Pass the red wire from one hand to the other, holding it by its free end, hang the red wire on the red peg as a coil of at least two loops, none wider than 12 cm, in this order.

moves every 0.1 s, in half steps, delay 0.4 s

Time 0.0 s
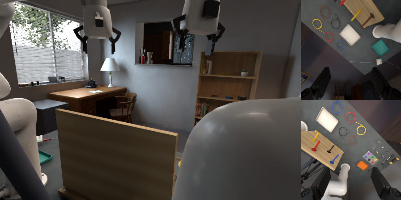C513 R533491376494600503596505528089e538468277 L450492412504600498406503466089e362475377

hold
R498508505503498501500 L502500504499498498500
R497518512504496500490 L503502507497496497493
R492540526512490501500 L505506517490492493500
R485562541519484503482 L512510527487488490485
R482580554523482503500 L517514538481484487500
R479590562526480504477 L521516543478482484478
R478592564528478505500 L519516548474478481500
R478594564528476505484 L522516549476478480473
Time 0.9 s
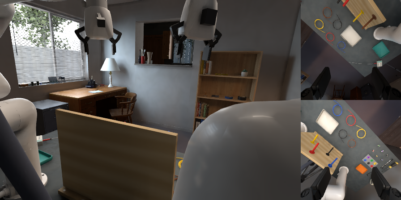C513 R532495379493600507595504531089e539468275 L451493414507600495407504463089e362475377

R478596564530476504500 L523518551476478480500
R478596564530476504487 L523518551476478480480
R479596562528478503500 L522516549474478481500
R480596563523478503490 L522516549473478479490
R477596562513478499500 L524516549476478480500
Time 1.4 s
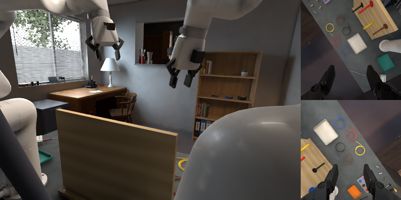C513 R526519396486595527586498550055e540468272 L456497426524594478417508445068e363475379

R480596563501476493493 L523516551476478480488e504502520
R479596562492476486500 L523516551476478480500
R481596561484476483493 L521516552474478481491
R478598560481476482500 L519514548477478482500
R480598559479476483494 L519512542479480483496
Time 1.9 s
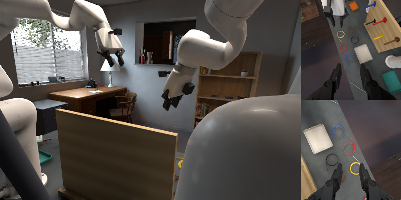C513 R521543411478590538575490566039e538467283 L462501439544582465430507429043e366474382

R483596560479478481500 L512510532485486487500
R481594561479478481495e454568610 L510508522490490491500
R478590555481478482500 L507502510
R485586555481478482497 L502500505498498496500
R488570542485482485500
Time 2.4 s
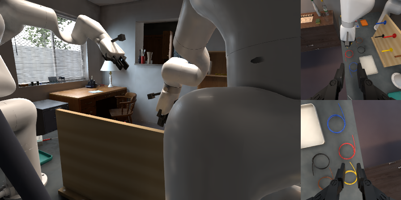C513 R516568427486597519557492582026e528473311 L467504450563566459445501417030e369474387

R490548531490488491500
R493524518496494495500 L499500498500500500500
hold
L500500500
R500500500
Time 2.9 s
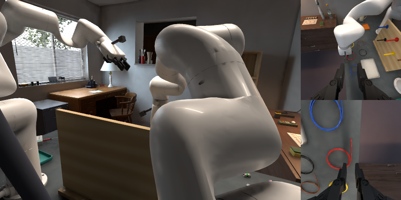C513 R512587439498600502542499591020e519492336 L468505453566563459447500415030e369474389

hold
R498504501500500500497
R493516503
R485530505500498500493
R481544506
R482548508
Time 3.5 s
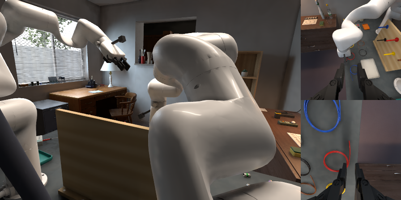C513 R511590441500600500540500592020e518496340 L468505452566563459447500415030e369474389

R486548504
R494540501
R498528501
R502520499
R500514500
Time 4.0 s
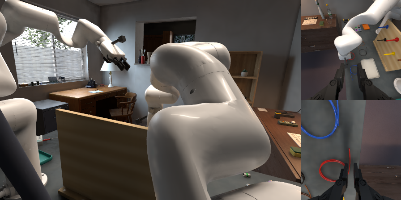C513 R507600442500600500539500592013e517501342 L468505452566563459447500415030e369474389

R501510502
hold
hold
R499504498500500500487
hold
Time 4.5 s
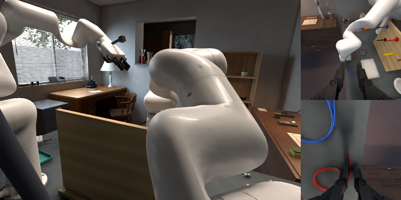C513 R507605442500600500539500592013e516504344 L468505452566563459447500415030e369474389

hold
hold
R502504499
R502504499
hold
hold
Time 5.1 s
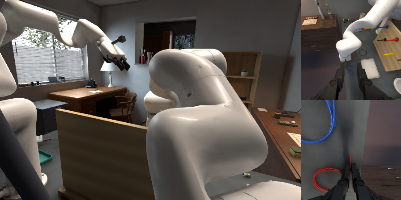C513 R507606443500600500539500592003e516504344 L468505452566563459447500415030e369474389

R501498497503500501500
R500488496505502502500
R500470491512502503500
R497450493518502505500
R497434488525502507500e501434447
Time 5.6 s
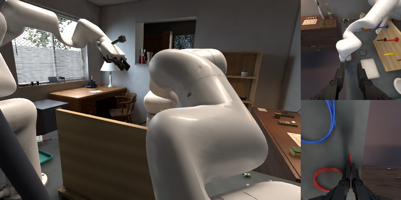C513 R507606443500600500539500592002e516504344 L468505452566563459447500415030e369474389

R498426481527504508500
R497408477533504510500
R499400478534506509500
R498400475537510510500
R496400476534512509500
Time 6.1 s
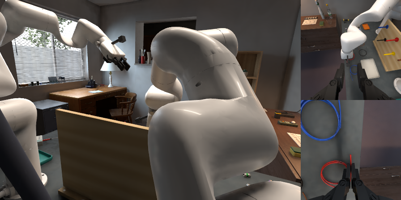C513 R506597440496599512541491591002e517494337 L468505452566563459447500415030e369474389

R500398476534516509500 L505502496
R501398478532518508500 L514506492
R498400477531520506500 L529510481
R502398479529520507500 L540514476
R500398480525518507500 L553520466
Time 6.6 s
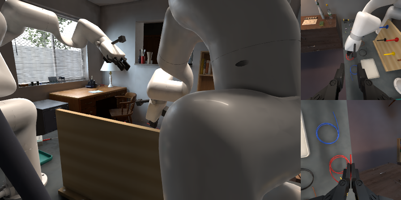C513 R506573434490590542548468581002e522476316 L468505452566563459447500415030e369474389

R501400482518516507500 L558524463
R498404486513512505500 L563524459
R500408489510508502500 L563522459
R497424493 L556522462
R498442496 L547518468
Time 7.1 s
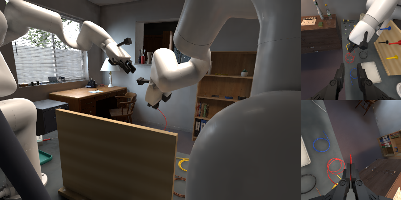C513 R506544429494574567564451560002e531469297 L477509447566563459447500415030e371473388

R499460498 L532512479
R499474498 L522506486
R500488500 L509504496
hold
hold
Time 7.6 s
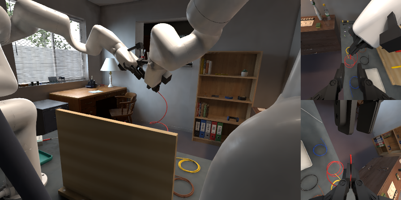C513 R506526426496570571567449554002e538468288 L490514438566563459447500415030e375472387

hold
L500500500
hold
L502502499500500500497
L505506496
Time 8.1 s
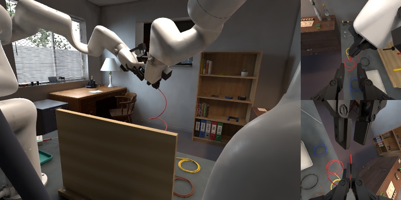C513 R506523426497570571567449554002e539467287 L493515436566563459447500415030e376471387

L512512493500500500493
L519516487
L522520486500500500495
L520520487
L519520489500500500497
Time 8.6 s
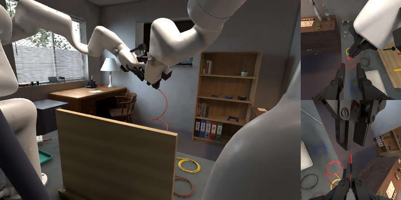C513 R506523426497570571567449554002e539467287 L493515436566563459447500415025e376471387

L516514491
L510510493
hold
hold
hold
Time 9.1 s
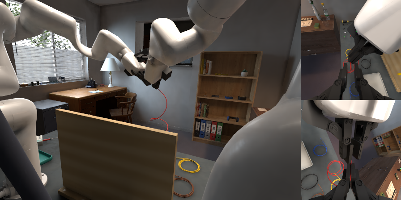C513 R506523426497570571567449554002e539467287 L499520433566563459447500415016e379471387

L500498500500498500484
hold
L500500500500500500500
hold
hold
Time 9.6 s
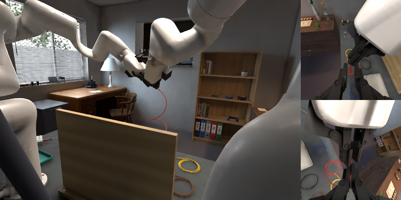C513 R506523426497570571567449554002e539467287 L499521432566563459447500415016e380471387

hold
hold
hold
hold
hold
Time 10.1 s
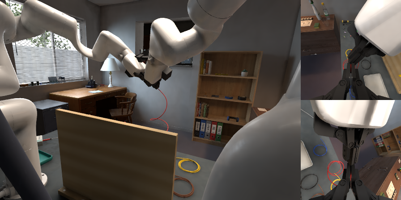C513 R506523426497570571567449554002e539467287 L499521432566563459447500415002e380471387

hold
R500500500500500500518
hold
hold
hold
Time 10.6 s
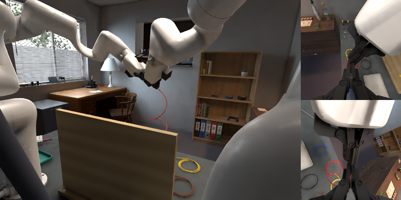C513 R506523426497570571567449554002e539467287 L499521432566563459447500415001e380471387

hold
hold
R503500497500500500503 L500498500
R507496486 L498494496
R519490474500500500505e530502474 L496486491500502500500
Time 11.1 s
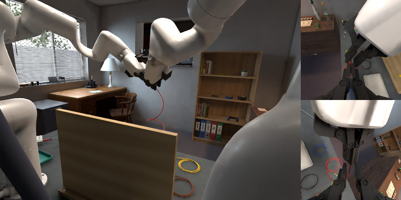C513 R506523426497570571567449554020e539467287 L499521432566563459447500415001e380471387

R537486460 L493478484501504502500
R560490452500502500505 L490468476501506502500
R577494451 L486456469501508502500
R584496457500500500504 L481446462501508502500
R592500460 L481434452503512503500
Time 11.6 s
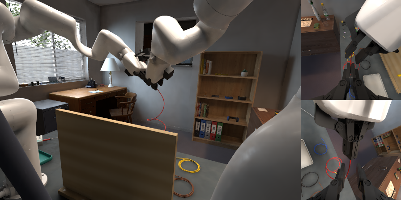C513 R508521423496570571567449554028e541468284 L499519431566563458447500415001e379471386

R587500460498500501504 L477426447503512503500
R587502460498500501500e547526449 L473418440502514504500
R577500466 L472414436502514504500
R557500475 L472412436502516504500
R532502484 L471414434502516504500
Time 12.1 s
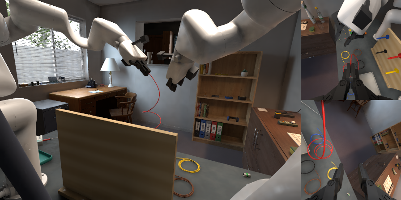C513 R526520412497570572567449553035e553471270 L495508423562565455441500419001e372472385

R516500493 L471418434502514504500e492504506
L472422431502514504500
L470432432502512504500
L469442429501510502500
L469452429501508502500
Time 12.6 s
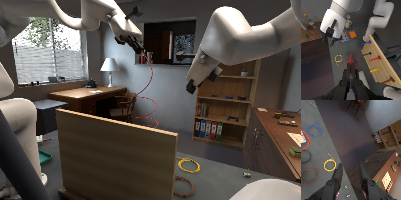C513 R543520405496570571568449553038e561476260 L488485405554567449431500427001e367474384

L470468432501506502500
L473484438501506502500
L474502446
L481520456
L485534465
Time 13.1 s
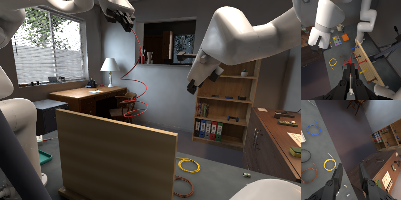C513 R543520404497570571568449553038e561476260 L480470388548569446426500433001e364475383

L490546476
L493554484
L497560493
L499564498
L499566503499500498500e475518502
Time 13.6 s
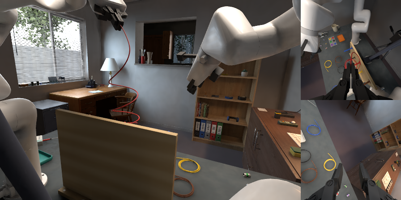C513 R543520404497570571568449553038e561476260 L475472377547570446424500435001e357478381

L501566506e477518503
L500566511
L502566514497500499500
L503562521497500497500
L506562524496500495500
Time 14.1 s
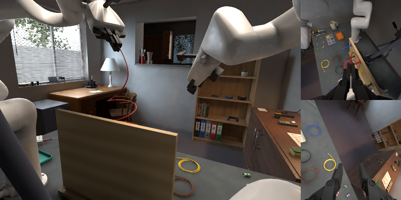C513 R543520404497570571568449553038e561476260 L474489375547569445424500435001e350483380

L506560528496498495500
L504562529496498495500
L506564528496500495500
L504568524494500496500
L504570520494500496500
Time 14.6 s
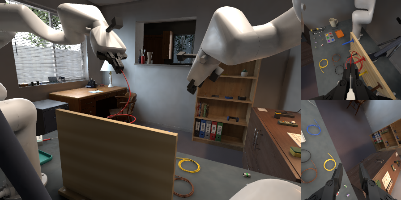C513 R543520404497570571568449553038e561476260 L475503379548567443424500435001e346486381

L503574516494500496500
L503578512496500495500
L501580506496498495500e497506512
L501576502496498495500
L500568500
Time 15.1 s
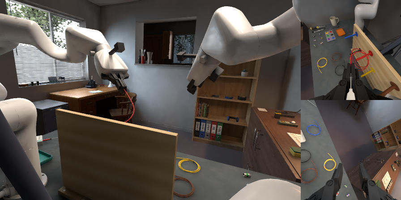C513 R543520404497570571568449553038e561476260 L476522386551562440424500435001e346486382

L499560498498500496500
L500550500498500496500
L500540500
L500532500497498499500
L500520500
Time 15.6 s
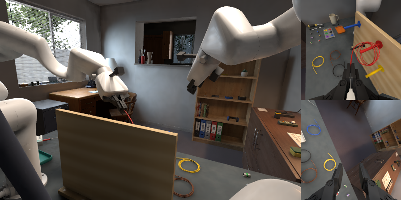C513 R543520404497570571568449553038e561476260 L476541387553558438424500435001e346487385

L500512500
hold
hold
L500500500
hold
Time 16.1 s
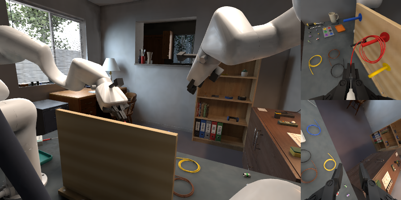C513 R543520404497570571568449553038e561476260 L476549386554556437424500435001e348486388

hold
hold
L500500500500500500515
hold
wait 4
L499498503
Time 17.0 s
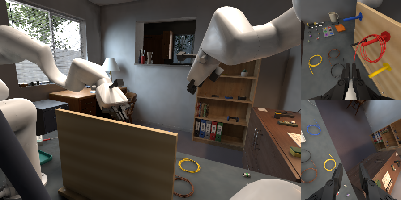C513 R543520404497570571568449553038e561476260 L476550387554556437424500435006e348486388

L499496512
L499490527500500500506
L498482549503500501500
L497472567506502504514
L498462586510500509500
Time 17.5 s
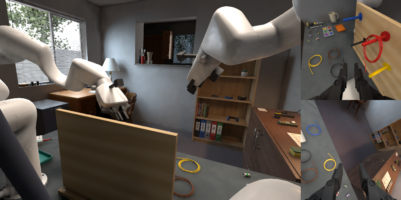C513 R543520404497570571568449553038e561476260 L476550387554556437424500435016e348486388

L500458590515500513513
L503458591515500515500
L501460582515502515506
L501470563514502511500
L502480539510500509500
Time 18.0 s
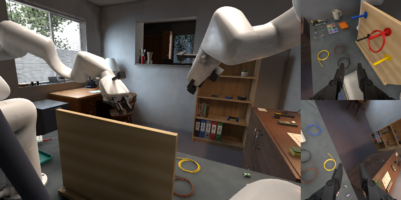C513 R543520404497570571568449553038e561476260 L476543402552561440425500434031e352483388

L500494515
hold
L501500502
hold
hold
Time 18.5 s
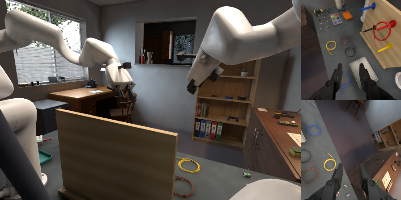C513 R543520404497570571568449553038e561476260 L476535418545572447424500435040e362477388

hold
hold
hold
hold
hold
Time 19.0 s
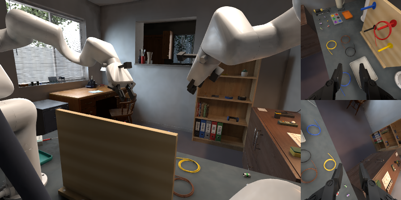C513 R543520404497570571568449553038e561476260 L476535419545572448424500435040e363477388

hold
hold
hold
hold
hold
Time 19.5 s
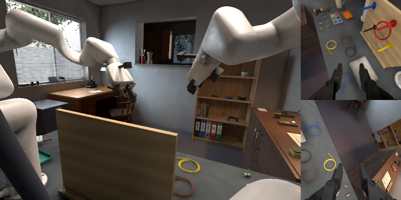C513 R543520404497570571568449553038e561476260 L476535419545572448424500435040e363477388

hold
hold
hold
hold
hold
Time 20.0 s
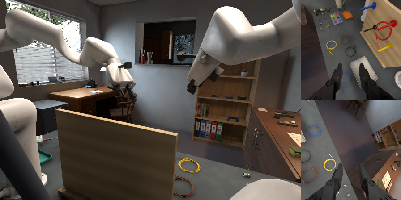C513 R543520404497570571568449553038e561476260 L476535418545572448424500435040e363477388

hold
hold
hold
hold
hold
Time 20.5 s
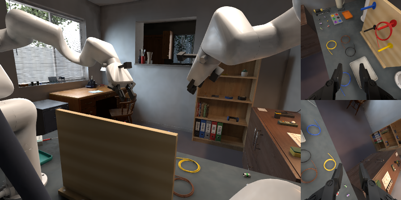C513 R543520404497570571568449553038e561476260 L476535419545572448424500435040e363477388

hold
hold
hold
hold
hold
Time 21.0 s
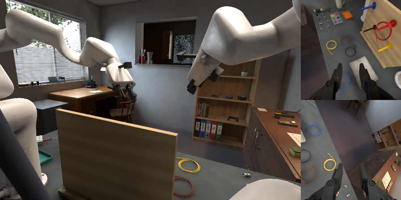C513 R543520404497570571568449553038e561476260 L476535419545572448424500435040e363477388

hold
hold
hold
hold
hold
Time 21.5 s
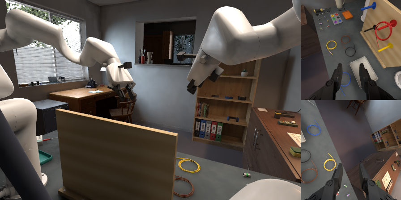C513 R543520404497570571568449553038e561476260 L476535419545572448424500435040e363477388

done
